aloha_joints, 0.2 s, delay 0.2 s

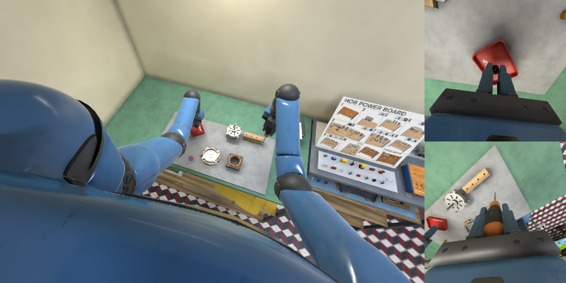R joints -21 36 73 0 -109 -140, 600 -19 241, -1 0 -100, -34 -94 0, 30. L joints 17 31 50 0 -82 -11, 586 368 68, 0 0 -100, -11 99 0, 15. Torso joints 803. Base. Head 25 60. Camera 91 29 912, 45 21 -87, 43 -90 0
[0.293, 0.545, 0.877, 0.002, -1.423, -0.188, 0.16, -0.360, 0.633, 1.268, 0.001, -1.907, -2.439, 0.32, 0.803, 0.000, 0.000, 0.000, 0.441, 1.053]

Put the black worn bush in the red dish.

[0.295, 0.550, 0.864, 0.001, -1.413, -0.190, 0.00, -0.360, 0.634, 1.267, 0.001, -1.907, -2.439, 0.26, 0.803, 0.000, 0.000, 0.000, 0.438, 1.053]
